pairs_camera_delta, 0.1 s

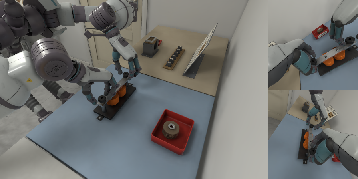R -127 30 598, 0 75 67, 76 -43 48, 38, tips 21 29 153, 34 87 155, 9 87 154. L -40 -76 717, -1 74 67, -86 -35 36, 38, tips 21 -29 153, 34 -87 155, 9 -87 154. Base. Camera 1373, 0 -74 -67

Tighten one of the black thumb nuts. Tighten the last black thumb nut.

R: position x=+1 y=+0 z=-1 rotation rx=+0.6 ry=-14.9 rz=-13.7 grip=-7 thumb thumb_x=+0 thumb_y=+5 thumb_z=+0 index index_x=+0 index_y=-6 index_z=+0 middle middle_x=+0 middle_y=-5 middle_z=+0 | L: position x=+1 y=+0 z=+0 rotation rx=+0.5 ry=-14.7 rz=-14.4 grip=-8 thumb thumb_x=+0 thumb_y=-6 thumb_z=+0 index index_x=+0 index_y=+6 index_z=+0 middle middle_x=+0 middle_y=+5 middle_z=+0 | base forward=+0 left=+0 turn_left=+0.0
